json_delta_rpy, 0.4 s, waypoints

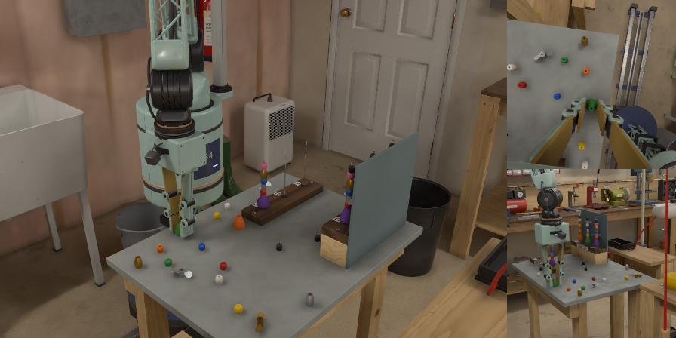R 477 -390 28, 0 0 -100, -100 0 0, 27. Camera 1332 -1043 682, -62 66 -43, 73 69 1

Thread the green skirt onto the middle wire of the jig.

{"arm": {"position": {"x": 6.7, "y": 24.6, "z": 48.3}, "grip": 0.15}}
